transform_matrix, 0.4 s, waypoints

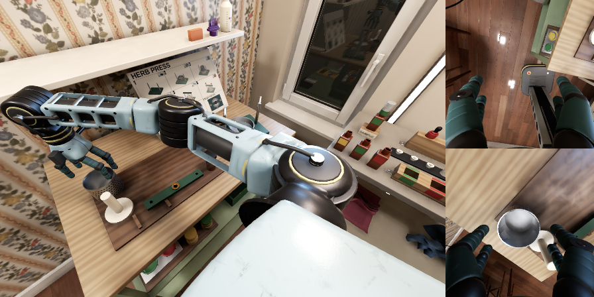R 598 -103 126, -1 -1 -100, -85 -53 1, 96, tips 19 -56 131, 19 56 131, -19 56 131, -19 -56 131. L 387 242 245, 0 0 -100, 0 -100 0, 112, tips 19 66 131, 19 -66 131, -19 -66 131, -19 66 131. Base. Head -56 47. Camera 99 -65 551, 38 -57 -73, -83 -56 0
right matrix: 0.528 -0.849 -0.008 0.598 -0.849 -0.528 -0.008 -0.103 0.003 0.011 -1.000 0.126; gripper: 0.096; thumb: 0.019 -0.056 0.131; index: 0.019 0.056 0.131; middle: -0.019 0.056 0.131; ring: -0.019 -0.056 0.131
left matrix: 1.000 0.000 -0.002 0.387 0.000 -1.000 0.001 0.242 -0.002 -0.001 -1.000 0.245; gripper: 0.112; thumb: 0.019 0.066 0.131; index: 0.019 -0.066 0.131; middle: -0.019 -0.066 0.131; ring: -0.019 0.066 0.131
base: 0.000 0.000 0.000
head: -0.975 0.812

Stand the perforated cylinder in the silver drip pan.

right matrix: 0.536 -0.844 0.000 0.598 -0.844 -0.536 0.005 -0.101 -0.005 -0.003 -1.000 0.085; index: 0.019 0.057 0.131; ring: -0.019 -0.057 0.131
left matrix: 1.000 0.000 -0.001 0.387 0.000 -1.000 0.001 0.241 -0.001 -0.001 -1.000 0.245
